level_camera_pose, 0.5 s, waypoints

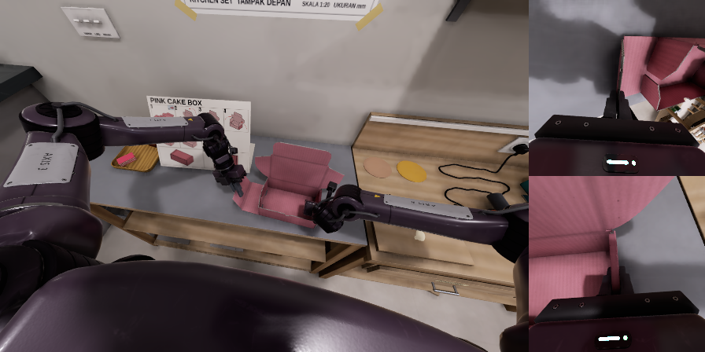R 203 634 303, 15 83 54, 96 1 -27, 9. L -99 608 349, 30 89 -34, 89 -39 -25, 2. Base. Head 13 54. Camera 657, 0 81 58, 100 0 0
R551658326515583554596501473009 L475652337530589466589461475002 B500500500 E500500

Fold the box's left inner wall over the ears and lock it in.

R551659326516582555596500473008 L476647337522593469592470474000
